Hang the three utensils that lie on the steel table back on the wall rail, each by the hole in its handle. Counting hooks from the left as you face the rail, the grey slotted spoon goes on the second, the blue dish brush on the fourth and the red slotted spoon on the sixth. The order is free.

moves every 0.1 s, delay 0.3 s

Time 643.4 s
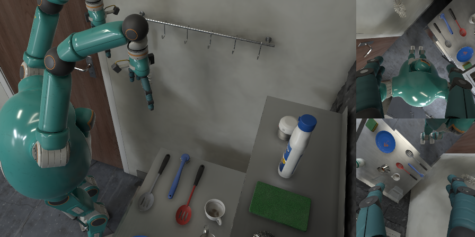C548 R472680442500600500458500591126t500425646i512574647m488574647e408658453 L429680508500600500541500409126t500575645i512426647m488426647e376658545

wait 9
Rt500501500i500499500m500499500
R499498498497501499500t500509500i500491500m500491500
R498496496493503497500t500512500i500488500m500488500e500505511
R497490492487506495500t500511500i500489500m500489500
R497483489482508493500t500508499i500490499m500490499
R500473486479509492500t500507500i500489500m500489500
R505467484478510491500t500506500i500489500m500489500
R508463483478510489500t500506500i500488500m500488500
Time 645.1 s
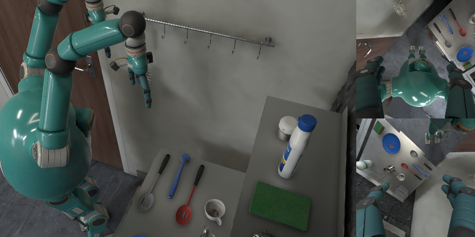C548 R472678440503600493461508592111t500435646i512564647m488564647e407660456 L429680508500600500541501409126t500575645i512426647m488426647e376658545

R509461483479509489500t500507500i500489497m500489497
R508464485481508489500t500508500i500489492m500489492
R507470487484506491500t500508500i500488486m500488486
R504479491488504493500t500509497i500488487m500488487
R502488494493503496500t500509493i500489491m500489491
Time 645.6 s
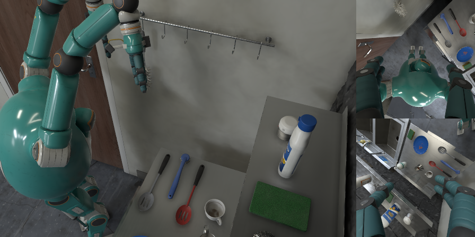C548 R474661432515588454482548586085t500445646i512548647m488548647e413663459 L430680508500600500541501409126t500575645i512426647m488426647e376658545

R501495497496501498500t500509490i500490496m500490496
Rt500511487i500492499m500492499e497497499
Rt500511490
Rt500509494
Rt500506498
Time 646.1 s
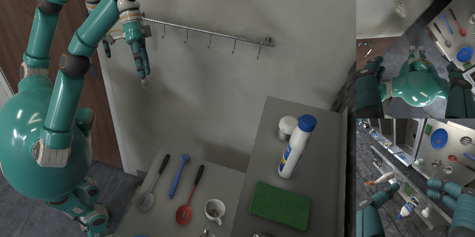C548 R477649426521573435497567574053t500458642i512529631m488529631e417664458 L429680508500600500541500409126t500575645i512426647m488426647e376658545

Rt500505499
Rt500498502
R500500499500501500500t500503500
R500500497500503499500
R500502492499506499500t500504499
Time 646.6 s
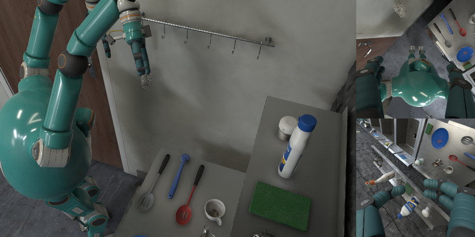C548 R477649426521572434496568574032t500473630i512522631m488522631e416663458 L429680508500600500541500409126t500575645i512426647m488426647e376658545

R500504486498510499500
R500505480498514499500
R498506475497518498500
R495507471495523497500
R492507468492527497500
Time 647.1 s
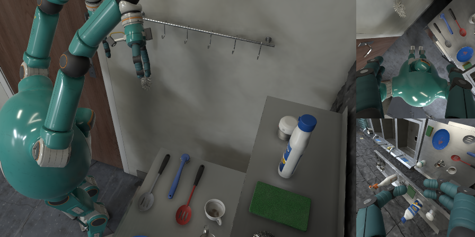C548 R477649423518572432502568573029t500476630i512522631m488522631e418664458 L429680508500600500541500409126t500575645i512426647m488426647e376658545

R488506467490530497500
R483505466488533496500
R477504467485536495500
R471501470482538495500
R467498477478540495500
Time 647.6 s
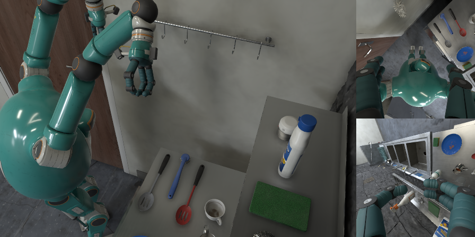C548 R473653407487563423536575555029t500476630i512522631m488522631e428669458 L429680508500600500541500409126t500575645i512426647m488426647e376658545

R463495486474541495500e528524498
R460493496470542495500e528526497
R458491507467542496500e529529496
R459490521463543498500e530533494
R463491535461543501500e531537492
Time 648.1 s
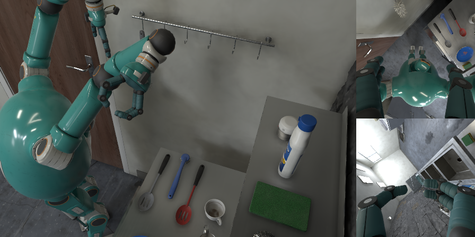C548 R458653393444543429562578498029t500476630i512522631m488522631e442680458 L429680508500600500541500409126t500575645i512426647m488426647e376658545

R468493547460543504500e531540488
R479498557463543508500e532544483
R492504562469543511500e530545477
R507511566475543512500e528547472
R520520569479543511500e525549469
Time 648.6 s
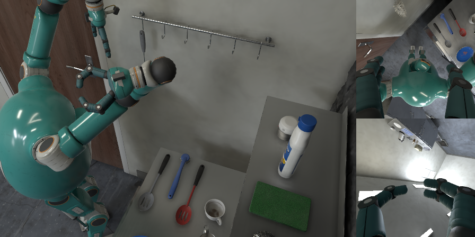C548 R434647407402509480522536409029t500476630i512522631m488522631e458698454 L429680508500600500541500409126t500575645i512426647m488426647e376658545

R533530572480541510500e521551467
R543540570480539508500e515550466
R550551567480537506500e510549465
R554563561480535503500e506550465
R556575553479532501500e502549464
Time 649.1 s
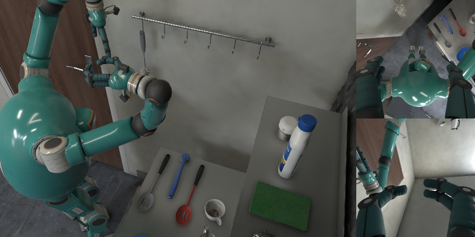C548 R439654445415498553447487416029t500476630i512522631m488522631e472723441 L430680508500600500541500409126t500575645i512426647m488426647e376658545

R555585543477529499500e498546464
R552592533476526497500e494543463
R546597521475523496500e491540463
R539600510475520495500e487538463
R532602501475516495500e485535464
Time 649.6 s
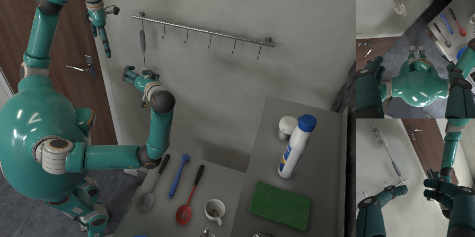C548 R467690477461524589413460472029t500476630i512522631m488522631e474749422 L430680508500600500541500409126t500575645i512426647m488426647e376658545

R524599493475513495500
R516596486476510495500
R509589481477507495500
R502584477478505496500
R497578474479503496500
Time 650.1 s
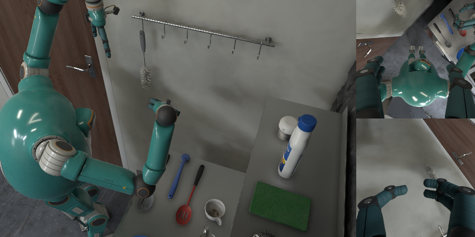C548 R487745481493565576408467520029t500476630i512522631m488522631e467769403 L430680508500600500541500409126t500575645i512426647m488426647e376658545

R493571472481501497500
R490562473483500498500
R487554474485499498500
R486546475486498498500
R486539478488498499500
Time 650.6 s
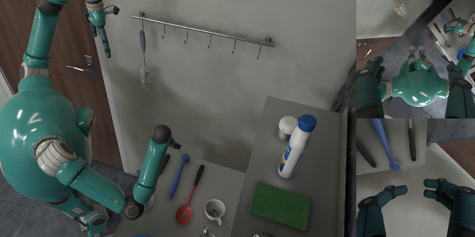C548 R488786470505587548408485536029t500476630i512522631m488522631e457780388 L429680508500600500541500409126t500575645i512426647m488426647e376658545

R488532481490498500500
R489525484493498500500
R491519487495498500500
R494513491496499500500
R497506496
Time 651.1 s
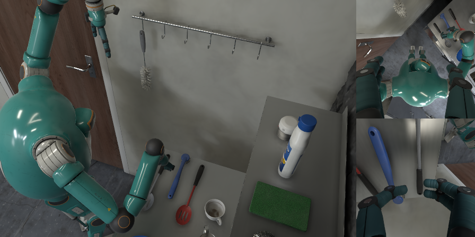C548 R482812456507597525407497536029t500476630i512522631m488522631e449784378 L429680508500600500541500409126t500575645i512426647m488426647e376658545

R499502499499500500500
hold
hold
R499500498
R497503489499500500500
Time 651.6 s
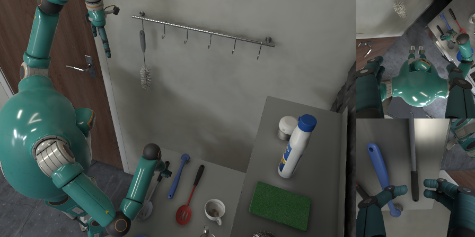C548 R478820451506598518406500534029t500476630i512522631m488522631e446785375 L429680508500600500541500409126t500575645i512426647m488426647e376658545

R496506478499501500500
R494508470498502501500
R494511468
R495515478499501501500
R498518490
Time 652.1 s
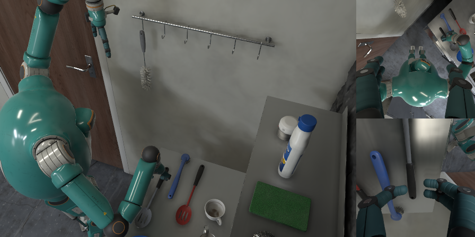C548 R477821446506598517406500535029t500476630i512522631m488522631e443784371 L430680508500600500541500409126t500575645i512426647m488426647e376658545

R500518497499500500500
R500517500
R500514500
R500509500
R500505500
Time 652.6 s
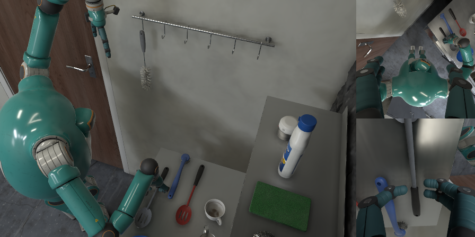C548 R476829436506599515407500537029t500476630i512522631m488522631e437784364 L429680508500600500541500409126t500575645i512426647m488426647e376658545

R500503500
hold
Ri500501502
hold
R500501500
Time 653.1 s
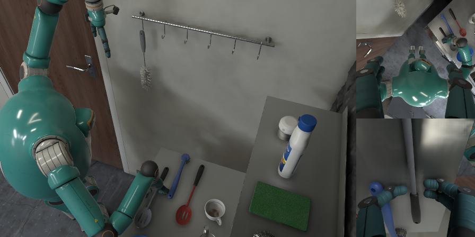C548 R475833436506599514407500536029t500476630i512522629m488522631e435785364 L429680508500600500541500409126t500575645i512426647m488426647e376658545

Rt500504500i500498502m500496500
Rt500505500i500496502m500495500
Ri500496501m500495500
Rt500504500i500496501m500495500
Ri500496501m500495500
Rt500503500i500496501m500495500
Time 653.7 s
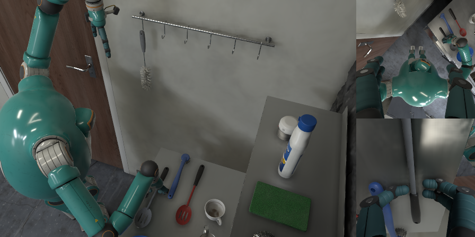C548 R475833436505599514407500536022t500480630i512519630m488519631e436785364 L429680508500600500541500409126t500575645i512426647m488426647e376658545

Rt500503500i500496501m500495500
Rt500504500i500496501m500495500
Rt500504500i500496501m500495500
Rt500499499i500496501m500500499
R500501500i500496501
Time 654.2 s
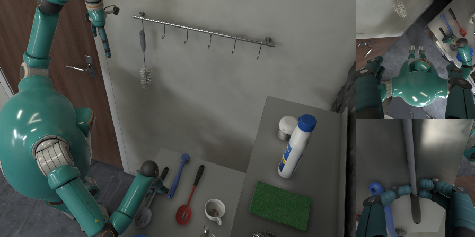C548 R475833436506599514407500536012t500484630i512513630m488513631e436785364 L429680508500600500541500409126t500575645i512426647m488426647e376658545

Ri500496501
Rt500499500i500496501
Rt500502500i500501501
Rt500505498i500500499m500497499
Rt500508496i500498498m500495498
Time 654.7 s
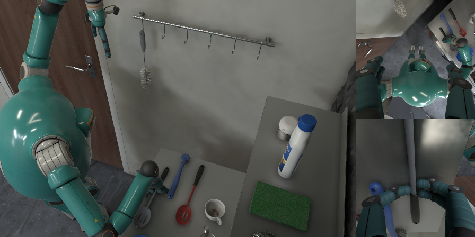C548 R475833436506599514407500536010t500483629i512508630m488512630e436785364 L429680508500600500541500409126t500575645i512426647m488426647e376658545

R500500500t500508495i500496497m500494497
R500496500t500506497i500496499m500495498
R500492500t500505498m500496498
R500485500t500504499
R500481500
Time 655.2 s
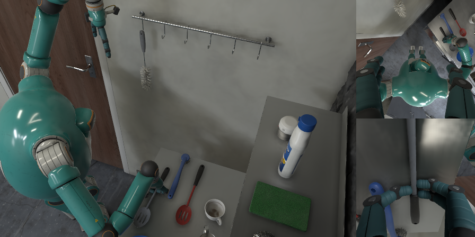C548 R475833436505599514407500536006t500486628i512508629m488511630e436785364 L429680508500600500541500409126t500575645i512426647m488426647e376658545

R500478500t500505498i500495497
R500479500t500506497i500494496m500496498
R500487500m500495498
R500496500t500507496i500493496
Rm500494497
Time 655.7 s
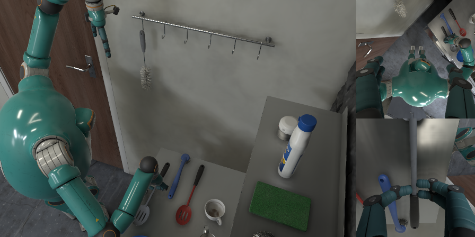C548 R475824436506599514407500536006t500486629i512508630m488511630e438783364 L429680508500600500541500409126t500575645i512426647m488426647e376658545

hold
R500499501
R500493504
R499485509e511493504
R498472516e523478505
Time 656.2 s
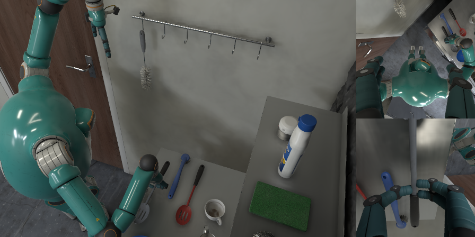C548 R476822436506599514407500536006t500486629i512508630m488510630e439781364 L429680508500600500541500409126t500575645i512426647m488426647e376658545

R498461522501501500500e533463507
R498454526e536461513
R497453528e535461518
R497451528501500500500e534456520
R497451528e530455521
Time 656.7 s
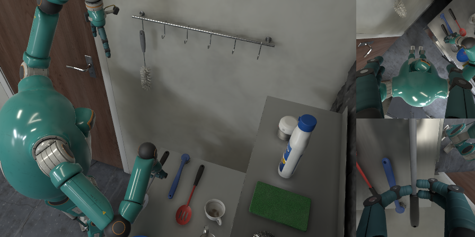C548 R475808444506599515407500537006t500486629i512508630m488510630e448773366 L429680508500600500541500409126t500575645i512426647m488426647e376658545

R496452528e526458525
R497450528501501500500e523459528
R497451528e519459528
R497452528501500500500e516458528
R498450529e512457529
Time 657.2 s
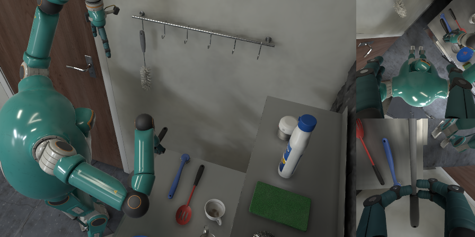C548 R473785458506599516407500537006t500486629i512508630m488510630e465750378 L429680508500600501541501409126t500575645i512426647m488426647e376658545

R497451529501501500500e509457529
R497450528e505455528
R497451528501500500500e501457528
R497451528502500500500t500507497i500492496m500495499e497456527
R497451528e495459528
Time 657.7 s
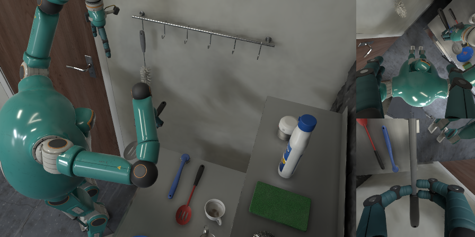C548 R471756475507598517408500539006t500486629i512508630m488510630e473727393 L429680508500600500541501409126t500575645i512426647m488426647e376658545

R497452528e492461529
R497451529501501499500e488458529
R496450528e484459529
R496453527i500493495m500494496e483464530
R497455525501500499500e480466527
